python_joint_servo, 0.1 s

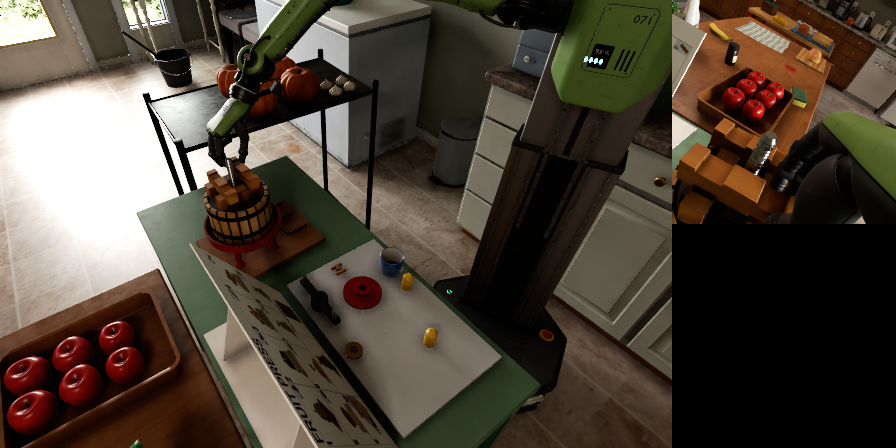R joints -51 104 64 20 123, 451 -645 248, 9 12 -99, 94 -33 5, 16, tips 15 31 124, 24 62 125, 6 62 125, -10 43 56. Torso joints 791. Base. Camera 973 -19 771, -61 -40 -68, -54 84 -2
arm.servo_j([-0.894, 1.807, 1.118, 0.344, 2.150])
arm.gripper.move(0.016)
arm.move_thumb(0.015, 0.031, 0.124)
arm.move_index(0.024, 0.062, 0.125)
arm.move_middle(0.006, 0.062, 0.125)
arm.move_ring(-0.010, 0.043, 0.056)
torso.move(0.791)
base.move(0.000, 0.000, 0.000)

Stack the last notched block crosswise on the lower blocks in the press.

arm.servo_j([-0.892, 1.804, 1.119, 0.344, 2.147])
arm.gripper.move(0.002)
arm.move_thumb(0.017, 0.055, 0.115)
arm.move_index(0.022, 0.050, 0.121)
arm.move_middle(0.005, 0.050, 0.120)
torso.move(0.787)
